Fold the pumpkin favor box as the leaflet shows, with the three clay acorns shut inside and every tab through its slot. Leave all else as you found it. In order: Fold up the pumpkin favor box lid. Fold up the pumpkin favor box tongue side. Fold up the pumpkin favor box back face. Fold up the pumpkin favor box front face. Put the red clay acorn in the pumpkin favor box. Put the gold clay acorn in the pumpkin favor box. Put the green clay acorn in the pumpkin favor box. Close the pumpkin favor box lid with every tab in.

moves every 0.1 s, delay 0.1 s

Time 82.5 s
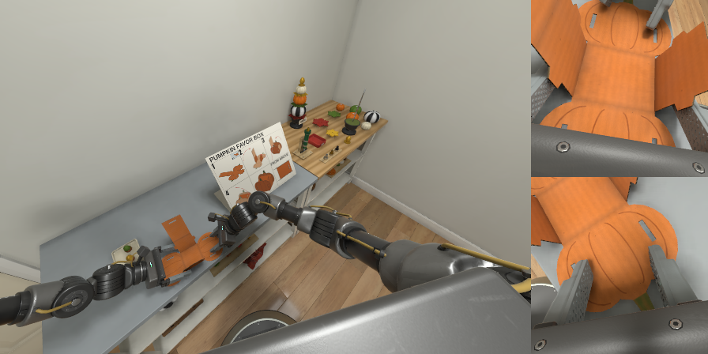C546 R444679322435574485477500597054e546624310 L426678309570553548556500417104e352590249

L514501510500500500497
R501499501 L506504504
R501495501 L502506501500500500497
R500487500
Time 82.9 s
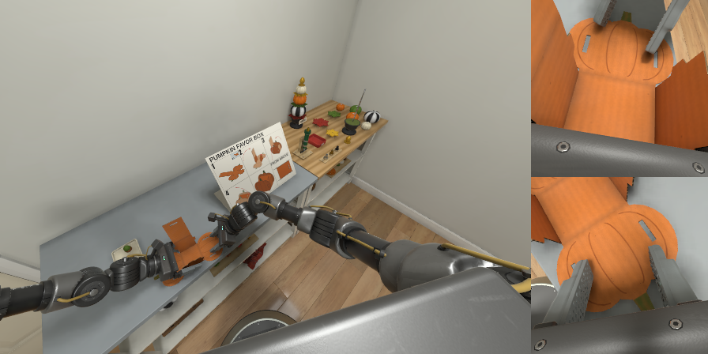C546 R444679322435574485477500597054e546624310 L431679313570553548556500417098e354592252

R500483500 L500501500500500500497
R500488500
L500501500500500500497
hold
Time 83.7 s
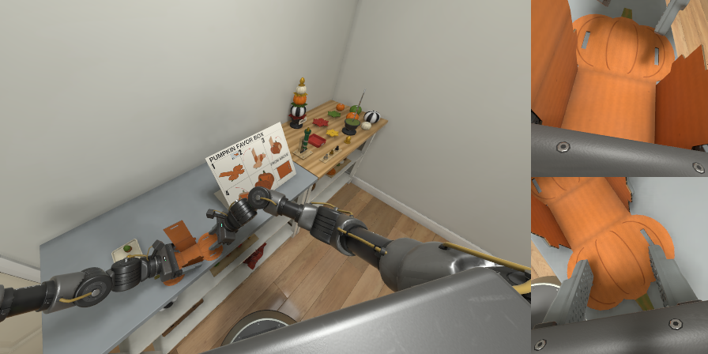C546 R444674322435574485477500597054e547623312 L431679313570553548556500417087e354593252

L499501501500500500497
hold
L500501500500500501497
hold
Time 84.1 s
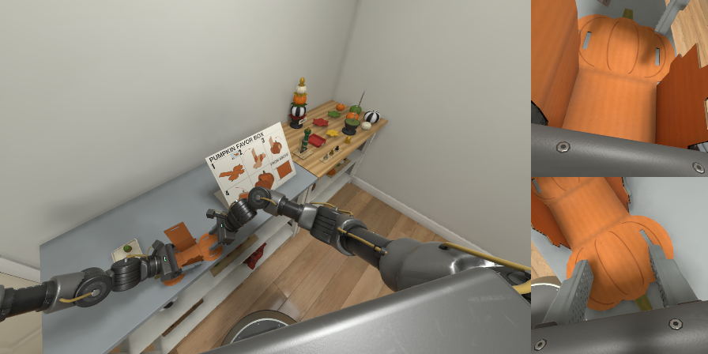C546 R444674322435574485477500597054e547623312 L431679313570553548556500417084e354593252

L500501500500500500497
hold
hold
R508499504500502500516 L501499502500504501500
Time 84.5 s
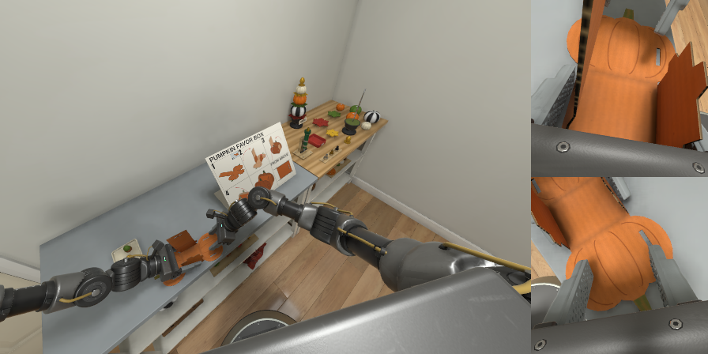C546 R444674322435574485477500597054e547623312 L431679313570553548556500417081e354593252

R517497507500503500500 L502496505500508501496
R527497509500504500500 L504493507500511500509
R534497510500505500500 L505491507500513500509
R537499508500505500500 L504490507500515500500
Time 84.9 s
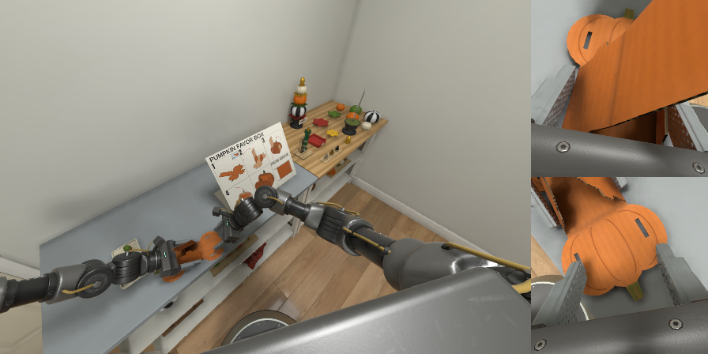C546 R450673325435575488481500598070e554624312 L432678315574553541548500412080e355590255

R534501503500505499500e532507493 L504491508499515500500
R525506498499505499500e524509489 L504495508499515500500
R516509495499505500500 L504498507500515500500
R505511492500505500500 L503499507500515500500
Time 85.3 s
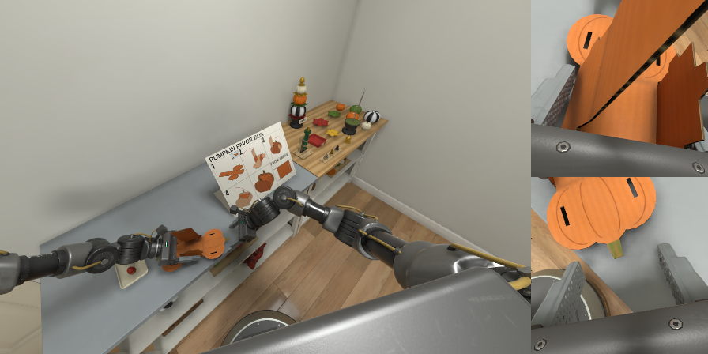C546 R465674326434575493490500599070e568627308 L433674318582553521525500403081e359586267

R497512491501505499500 L503499507500514500500
R493510492500504499500 L503500506500512501500
R492508494500504500500 L502500506500510501500
R488504496 L501500503500506500500
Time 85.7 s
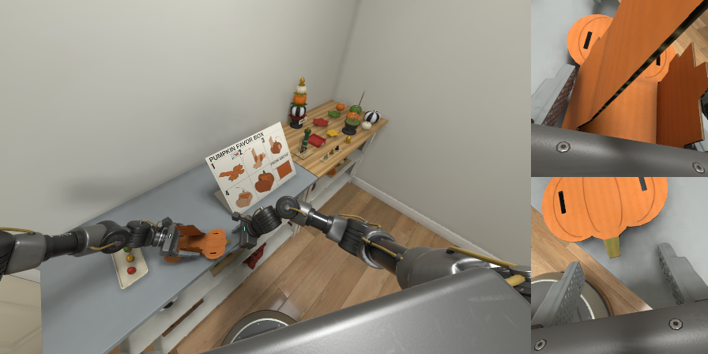C546 R464679323435576498497500600070e568631304 L435674321584553505505500400081e366584276

R485501498
R487499500 L500504500
R492500499 L500508500
R496500500 L501511500
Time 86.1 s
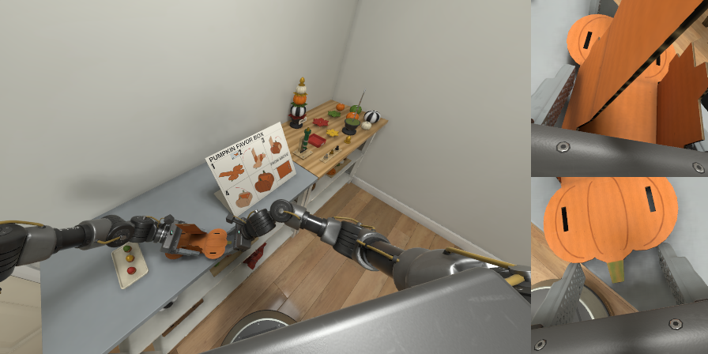C546 R459679322435576499498500600070e564631304 L435675322585553501502500400081e367586277

L502513500
L502509500
hold
hold
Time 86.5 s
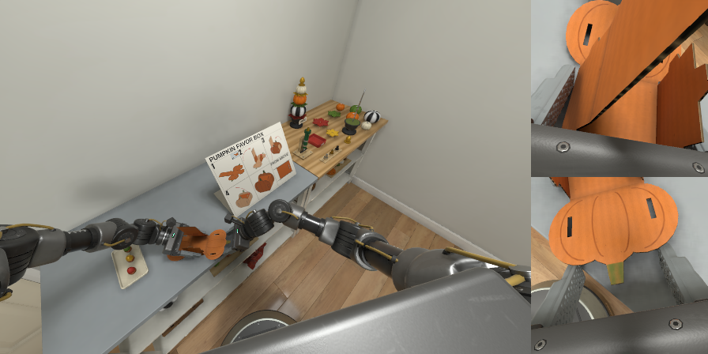C546 R458679322434575499498500600070e563631304 L435679321585553502502500400081e369589277

L500501500500500500510
L500501500500500500503
R499499500
R496491500
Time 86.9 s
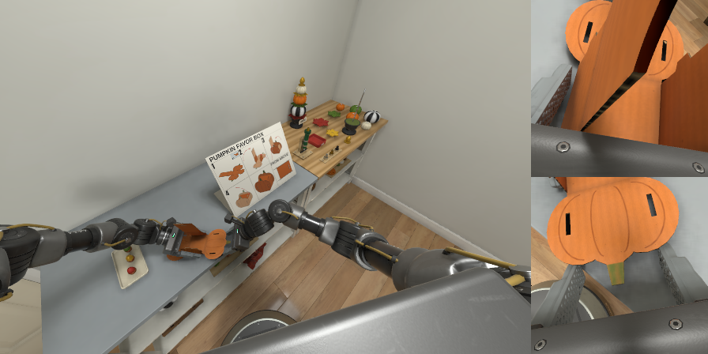C546 R458679322434575499498500600070e563631304 L435679322585553501502500400088e369589277

R492483499
R486480499
R481480499
R478482500
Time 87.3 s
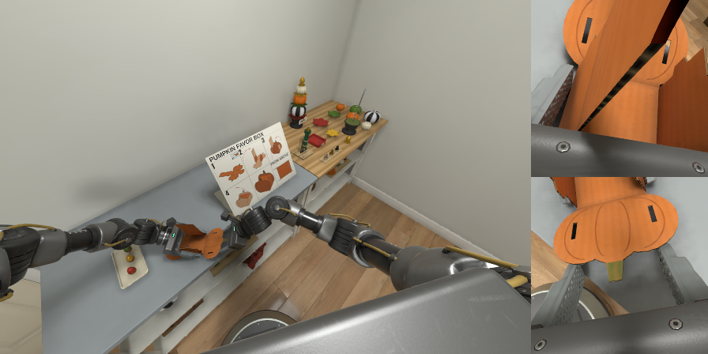C546 R454673322434575499498500600070e558628307 L435679322585553502502500400084e369589277

R478486500
R480491500e479496502
R483495499
R490497499
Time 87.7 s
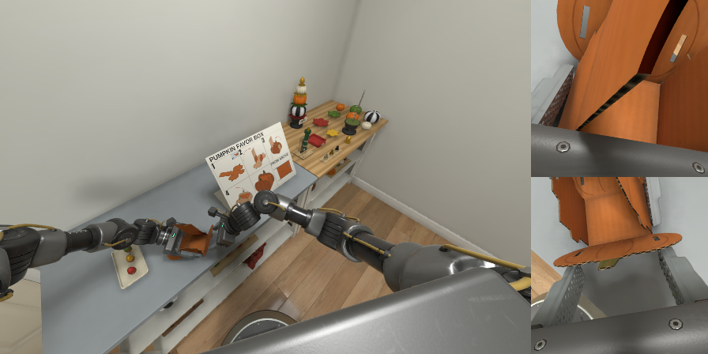C546 R445667322434575499498500600070e549626308 L435679322585553502502500400084e369589277

hold
hold
hold
R508504500
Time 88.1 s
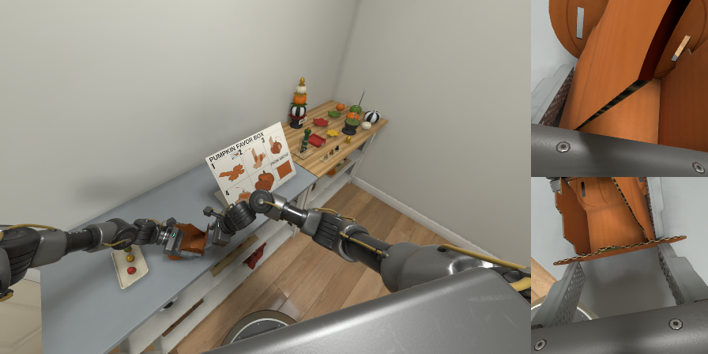C546 R443667322434575499498500600070e548626308 L435679322585553502502500400084e369589277

R516508500 L499501499
R520511500
R521513501
R518513501 L498501499
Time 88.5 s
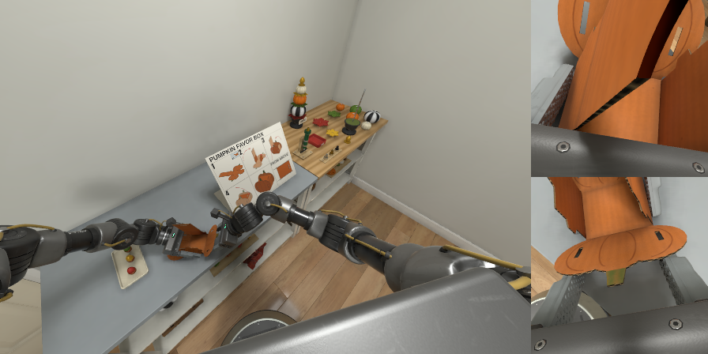C546 R451671322434575499498500600070e556628307 L435679322585553502502500400084e369589277

R514512500
R508507500
hold
hold
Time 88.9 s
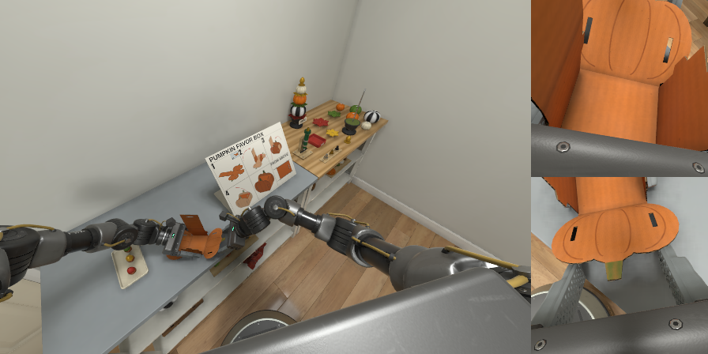C546 R455674322434575499498500600070e560629306 L435679322585553502502500400084e368589277

hold
R492493500
R485486499
R479484499
R478487499
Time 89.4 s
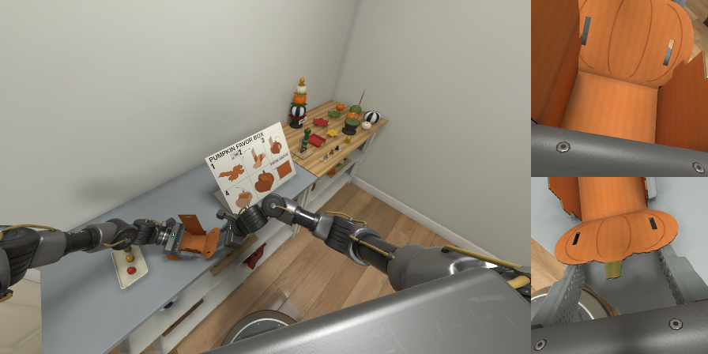C546 R451671322434575499498500600070e555627308 L434679322585553502502500400084e368589277

R479490500e478496502
R484494500
R490497499
hold
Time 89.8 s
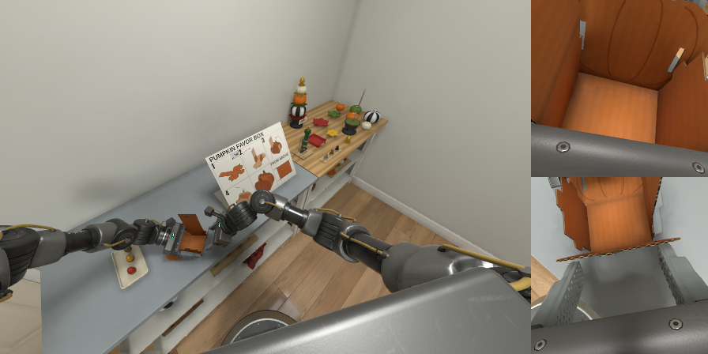C546 R443667322434575499498500600070e548626308 L435679322585552502502500400084e369589277

hold
hold
R499500500
R496500500
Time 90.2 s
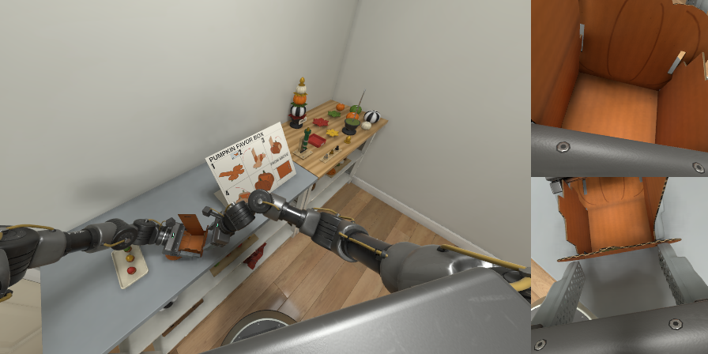C546 R442667322434575499498500600070e547626308 L434679322585553502502500400084e368589277

R494500500
R494500500
R494499500
R494499500
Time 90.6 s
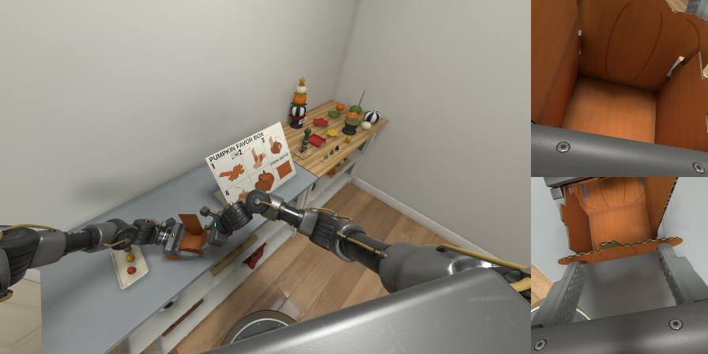C546 R440667322434575499498500600070e545625309 L434679322585553502502500400084e368589277

R494500500
R494500500
R494499500 L499501500
R494499500
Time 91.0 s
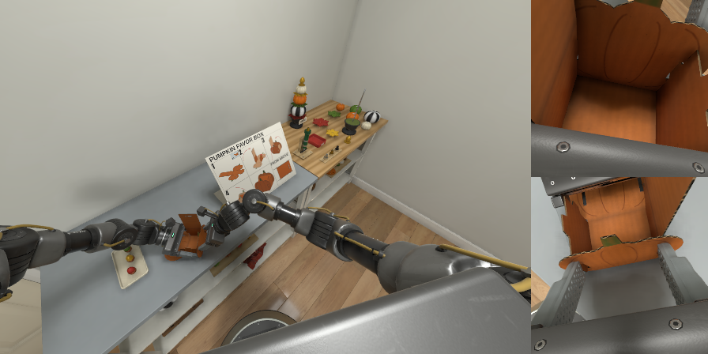C546 R438667322435576499498500600070e543625309 L434679322585553502502500400084e368589277

R501500500 L501500500500500500500
hold
hold
hold
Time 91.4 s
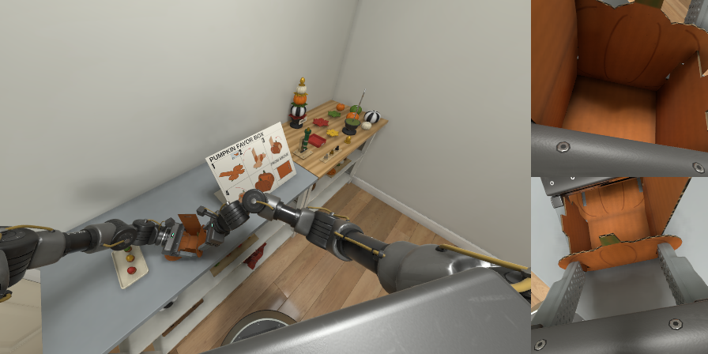C546 R438667322434575499498500600070e544625309 L434679322585552502502500400084e368589277

hold
hold
R505496499500500501496 L500500500500500500513
R509491499500500503500
R507484500500501505500
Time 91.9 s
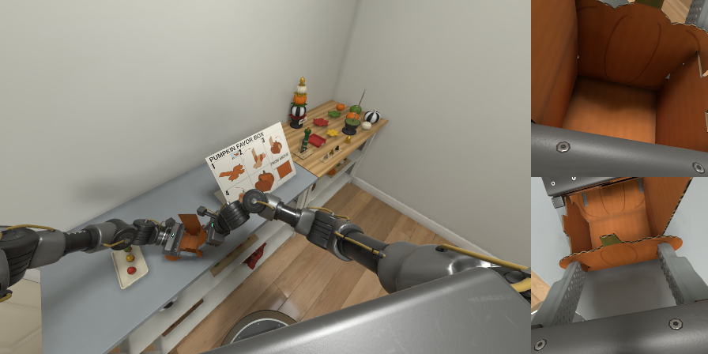C546 R439665322434575499498500600070e546625309 L434679321585552502502500400095e369589277

R501478499499501507496
R496479499499501507500
R492484500500500506496
R490492500
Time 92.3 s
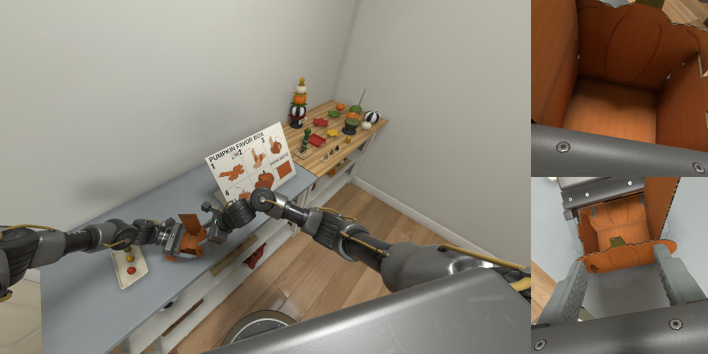C546 R439657321427568499500501600059e549626309 L434679322585552502502500400097e368589277

R489498500500500501496
R489501500
R489501500500500500496
hold
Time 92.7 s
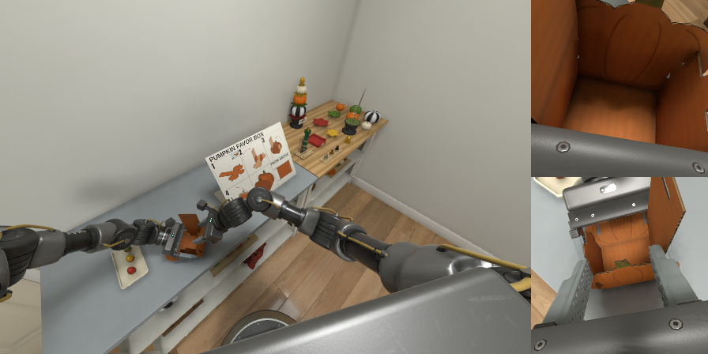C546 R435656321426567499500501600051e545625309 L434679322585552502502500400097e368589277

R498500499500500500496
hold
R500500500500500500496
hold
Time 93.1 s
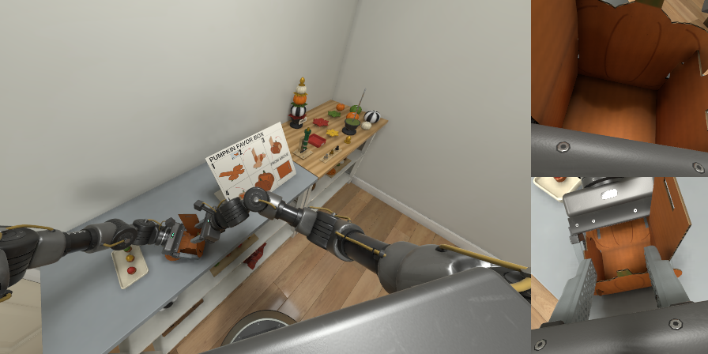C546 R433656321426567499499501600043e544625309 L434679322585552502502500400097e368589277

R500500500500500500496
hold
R501500500500500500496
hold
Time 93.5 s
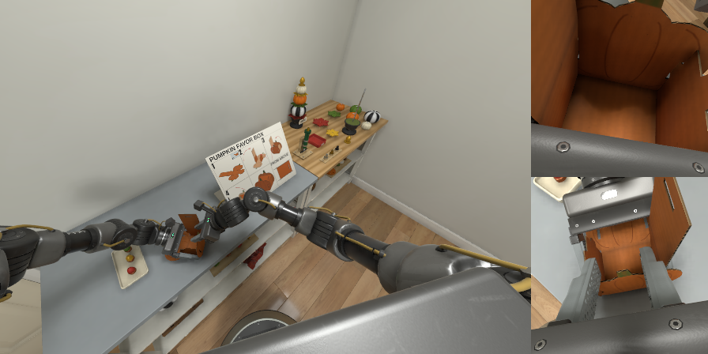C546 R433656321426567499499501600035e544625309 L434679322585552502502500400097e368589277

R500500500500500500496
hold
R500500500500500500496
hold
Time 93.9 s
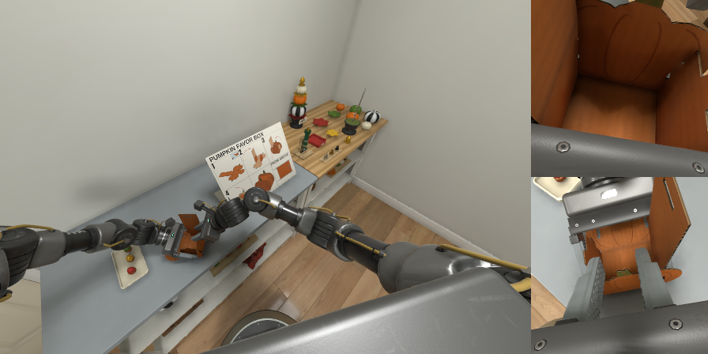C546 R433656321426567499499501600027e544625309 L434679322585552502502500400097e368589277

R500500500500500500496
hold
R500500500500500500496
hold
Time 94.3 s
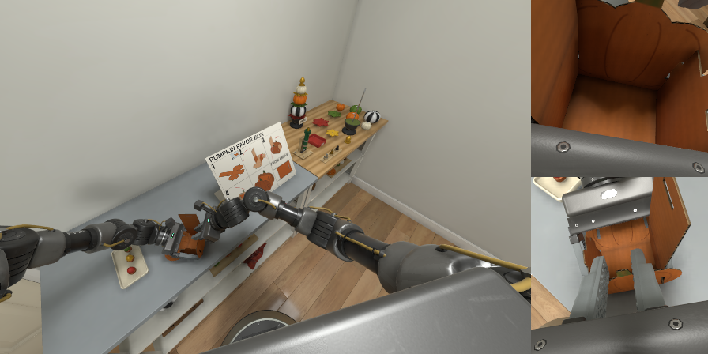C546 R433657321426567499499501600019e544625309 L434679322585552502502500400097e368589277

R500500500500500500496
hold
R500499500500500500496
hold
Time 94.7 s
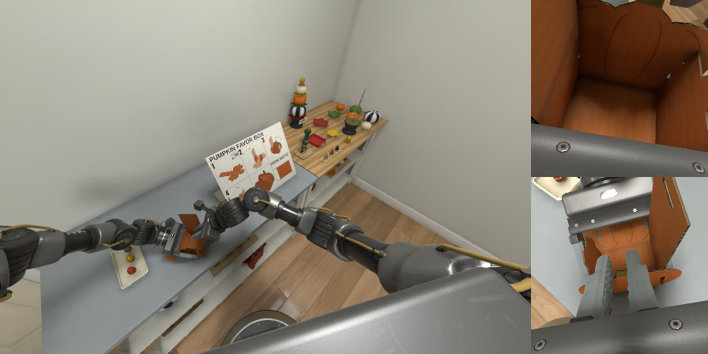C546 R433657321426567499499501600014e544625309 L434679322585552502502500400097e368589277

R500500500500500500497
hold
hold
hold
L488498500500501502500
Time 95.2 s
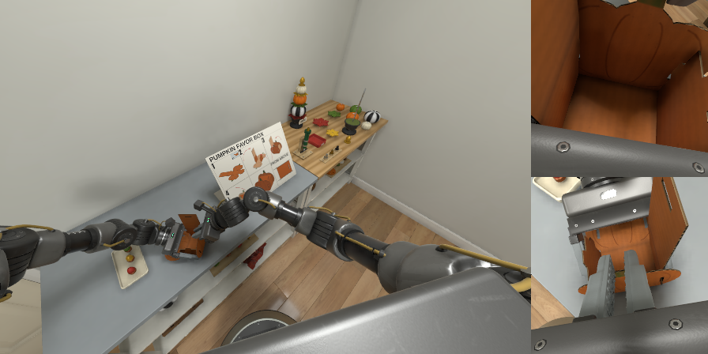C546 R433657321426567499499501600011e544625309 L434679322585552502502500400097e368589277

L475497500500501504500
L463496500500501506500
L457496499500502507496
R501500500500500501500 L452496500500501510500
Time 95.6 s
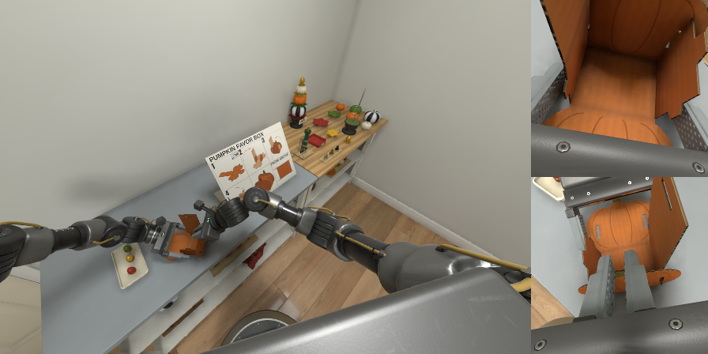C546 R433657321426567499499501600011e544625309 L420678321581559500500500400097e365583276

R502500500500500502500 L450498500500500513500e490481498
R505500500500500505500 L452500500500500512496e493485498
R506500500500500507500 L458502500500501510500e497489500
R507500500500500507500 L471503500499501508496
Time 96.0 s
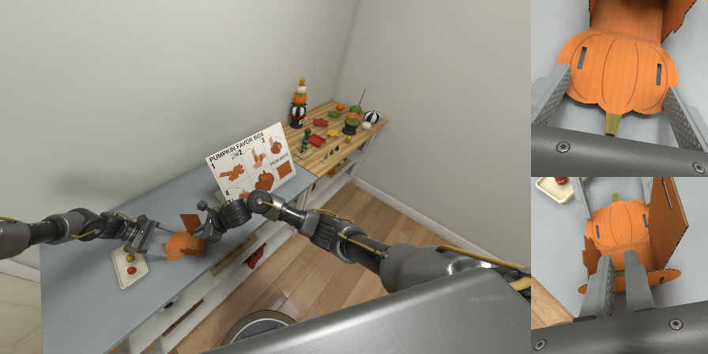C546 R435657321422562499499501600011e549628307 L400678321570572500500500400089e362576275

R507500500500500507500 L484503500499500505500
R505500500500500506500 L495503501500500503496
R503500500 L504502500500500502500
R501500499501500501500 L512502500500500501496e500503498
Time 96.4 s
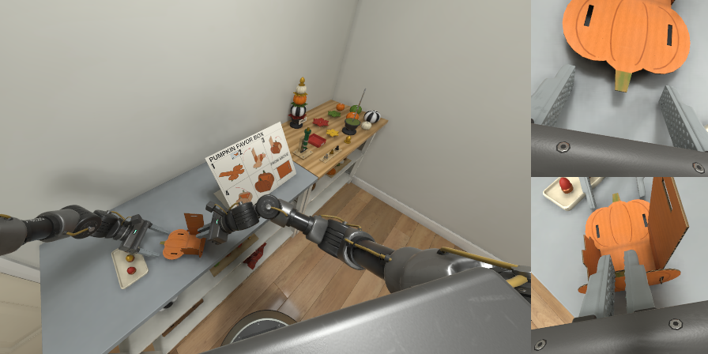C546 R437656321417556499499500600011e553630304 L396679321566575499500500400081e362575276

L513501500
R500500500 L509501499500500500496
hold
L501500500
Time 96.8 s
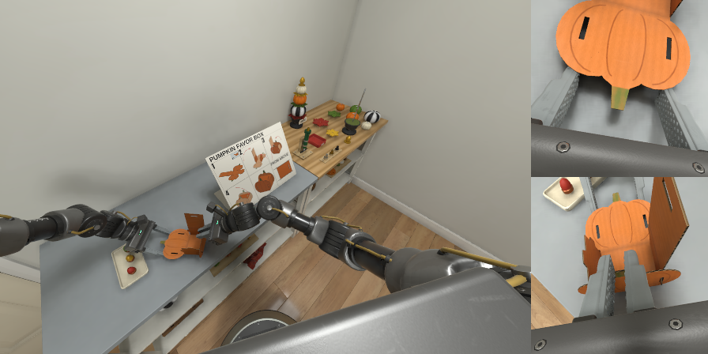C546 R437656321417556500499500600011e554631304 L400679321566575500500500400073e362576275

hold
L500499500
R497500500500500497500 L501494500
R494500500500500493500 L503488500500500500497
R492500500500500491500 L507483500
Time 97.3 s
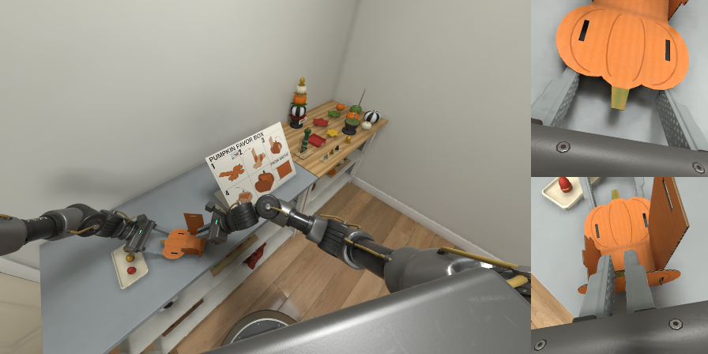C546 R436656321420560499499500600011e551629306 L400677321566575500500500400070e361574275

R492501500500500491500e479490507 L512481500
R494500500500500494500 L518480500
R497500499500500497500 L522482500
L522487500e498496499
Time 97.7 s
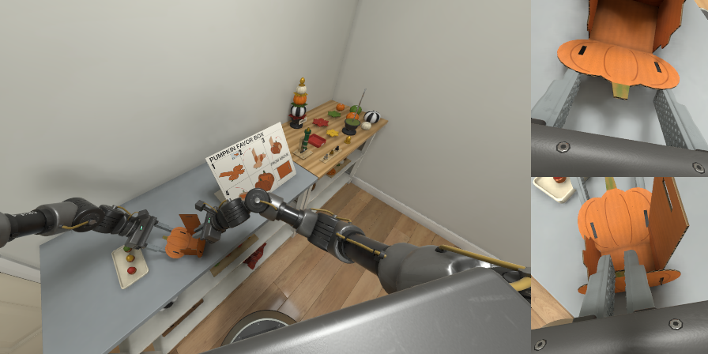C546 R434657321426567500499500600011e545626308 L408669321566575500500500400070e359568274

L519493500e499502498
L510497500
L503499500
hold
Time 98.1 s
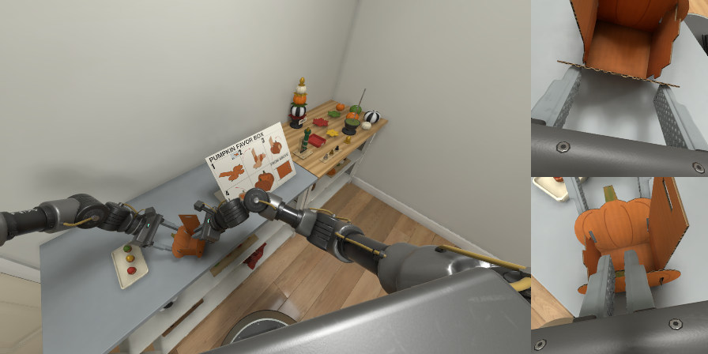C546 R433657321426567499499500600011e544626308 L412667321566575500500500400070e359569274

hold
L502500500
L504500500
L506499500
L506499500
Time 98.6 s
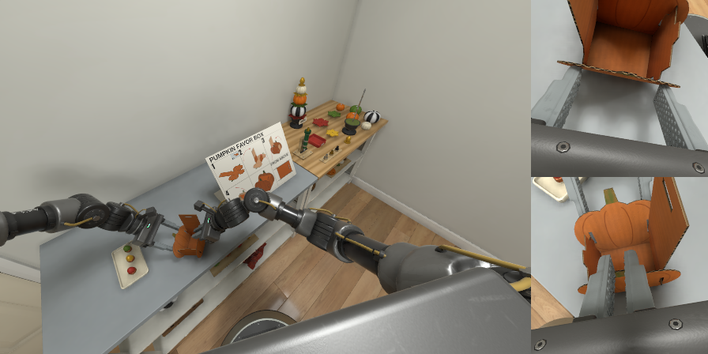C546 R433657321426567500499500600011e544626308 L413667321566575500500500400070e359569274

L506499500
L506500499
L506500499
L506499500
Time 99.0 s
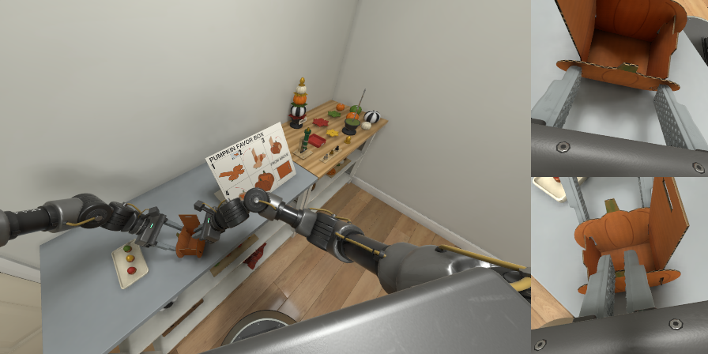C546 R433657321426567500499500600011e544626308 L416667321566575500500500400070e360569274

L506499500
L506499500
R500500500 L500500500
hold
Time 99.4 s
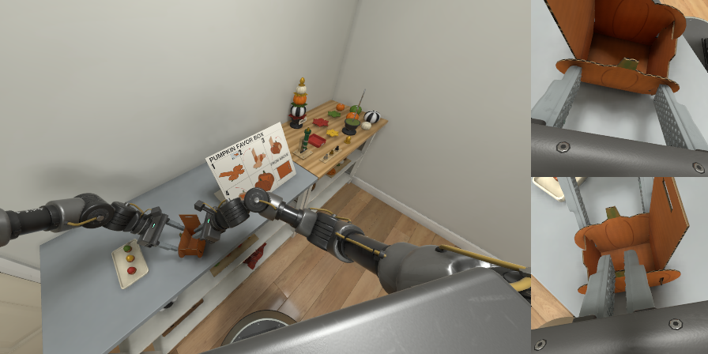C546 R434657321426567500499500600011e544626308 L417667321566576500500500400070e360569275

hold
hold
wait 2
R500500500500500500510 L488497500
R502500500 L476494499500499500495
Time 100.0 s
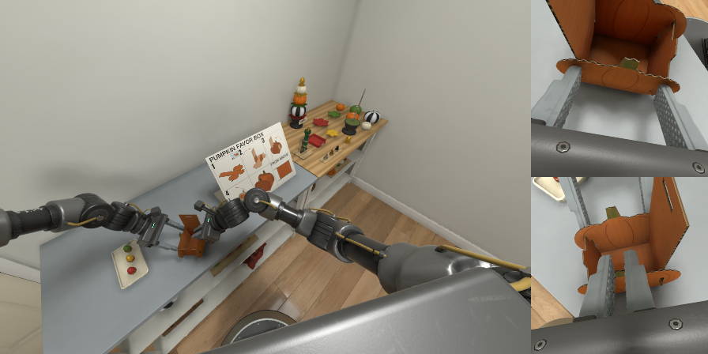C546 R433657321425567500499500600011e544626308 L417667321566575500500500400070e359568274

R509499500 L472492494500493501500
R517497500 L475492489500487501489
R522495502500500499500 L480491486500483500500
R525494506500500497500 L484491485499481500493
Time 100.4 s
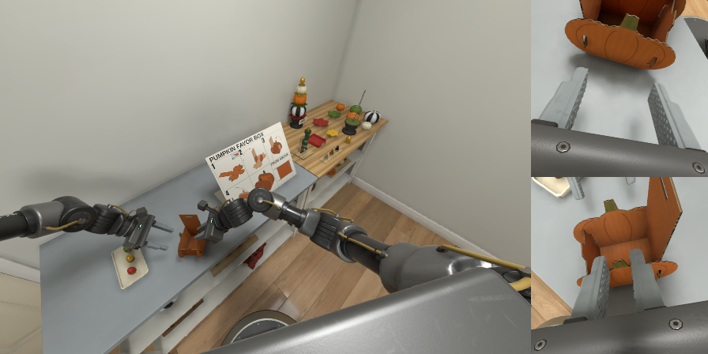C546 R439656321426567500500500600021e550626309 L406663318564576508513500401058e351566262

R525491515500500494500 L485492485499481501500
R525489524500500491500 L484493485500481501493
R524488528500500490497 L484493486500481500500
R523488527500500490497e504466530 L484494485499481500496
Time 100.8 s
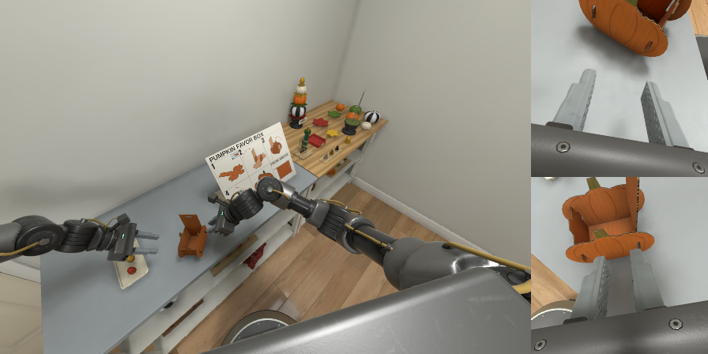C546 R449652329432574500500500600021e553618317 L399660312559577525540499409044e344565245

R519490521500501492500e506465528 L484496484499482501500
R515492517500501494482e505471521 L484499484500482501500
R509496509499500496500e502484511 L484502485500481501500
Re500493505 L483504484499481500500
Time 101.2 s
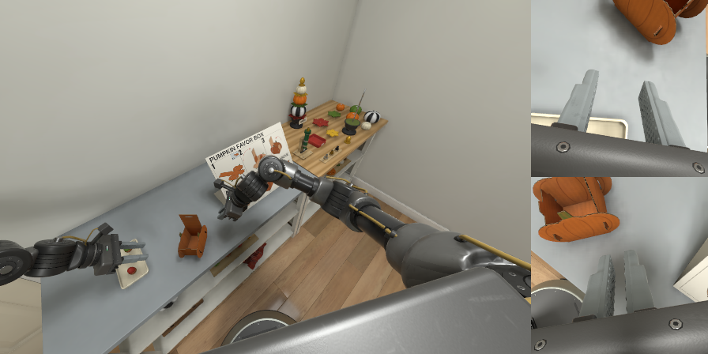C546 R456648338441580501501500600000e555607326 L392659305549578540564499423040e340565230

L483506484499481500500
L483508483500481501497
L483509483500481501500
L483510483500481501497
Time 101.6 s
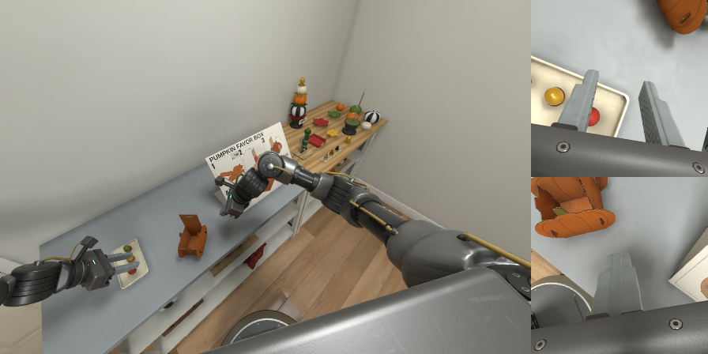C546 R457648338441581500501501600000e555606327 L385661299537578550581499441040e340565222

L483510483499482501500
L483509484499482501500
L487507487500485501500
L491506490500489500500
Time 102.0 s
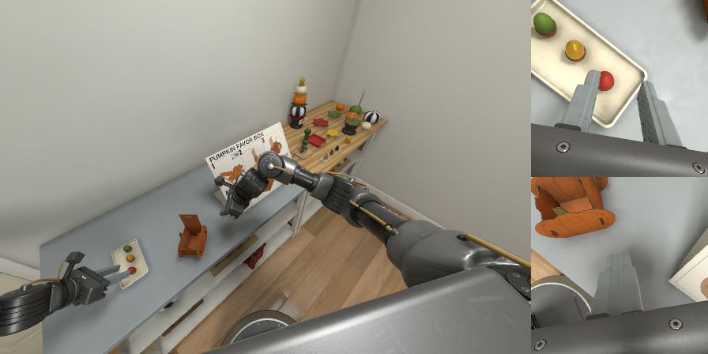C546 R457648338441581500501500600000e555606327 L377666291519579558595500469037e340566213

L495503495500495500500
hold
hold
hold
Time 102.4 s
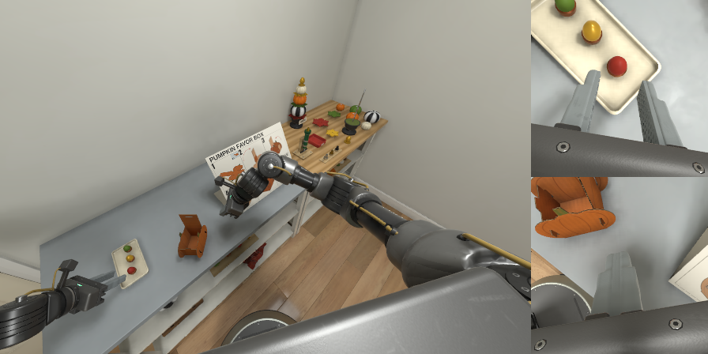C546 R457648338441581500501500600000e555606327 L375667290515579559597500475037e340566212

hold
L501507506
L502515511
L502518514
L502517513
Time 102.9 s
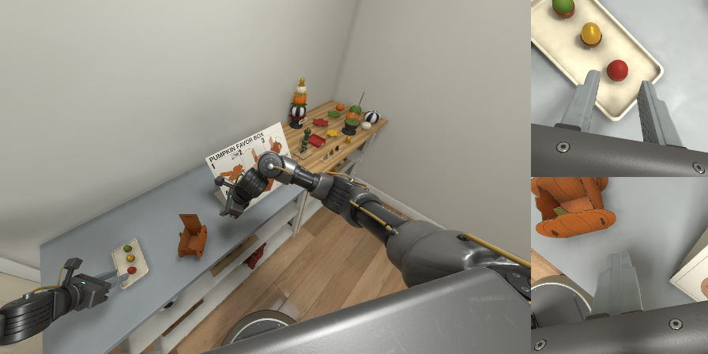C546 R457648338441581500501500600000e555606327 L376671293515579559597500475037e340569218

L503513511
L503511508
L501506504500499501500
hold
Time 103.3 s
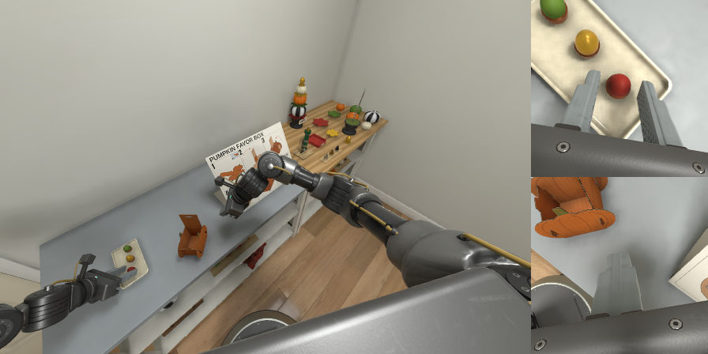C546 R457648338441581500501500600000e555606327 L377677297515579559597500475037e341573224

L500500500500500500500
L501500500500500500477
hold
hold
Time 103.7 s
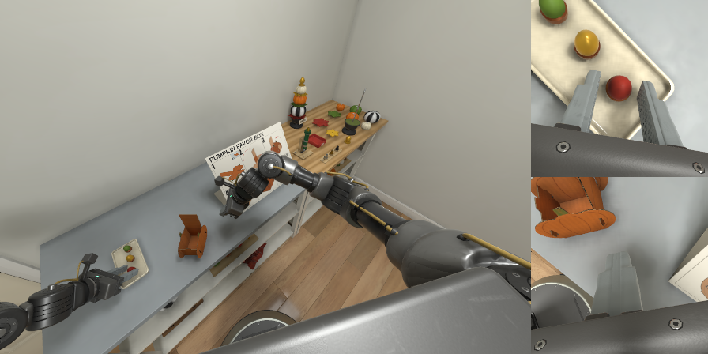C546 R457648338441581500501500600000e555606327 L377677297514579559597500476031e341573224

hold
hold
hold
hold
L500501500500500500490
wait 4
L500488500
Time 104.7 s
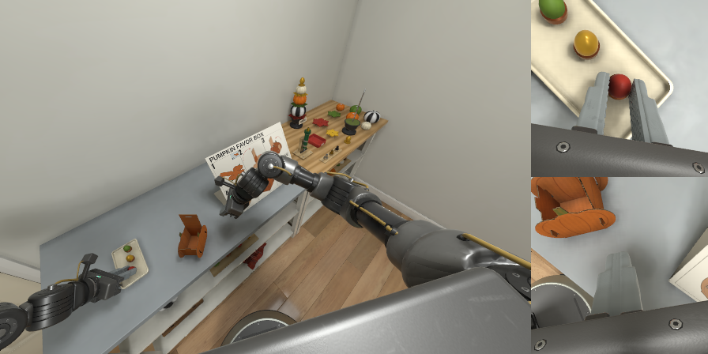C546 R457648338441581500501500600000e555606327 L377677297514579559597500476021e341573224

L501476501499500500500
L508466505498499500500
L517464509496497500500
L525464513493495501500
